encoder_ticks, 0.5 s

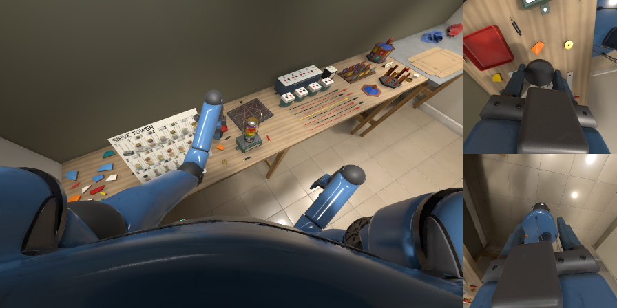R joints 40 -5 119 0 -113 0, 316 -416 99, 0 0 -100, -65 -76 0, 69. L joints -13 31 82 0 -113 -75, 591 100 170, -1 1 -100, -100 -4 1, 57. Torso joints 772. Base. Camera 96 3 840, 48 2 -87, 5 -100 0
2505,1987,3397,2046,759,2047,69,1901,2402,2979,2044,757,1195,57,772,0,0,2048

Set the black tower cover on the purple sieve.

2506,1987,3397,2047,759,2046,69,1832,2644,2727,2043,771,1184,47,772,0,0,2048
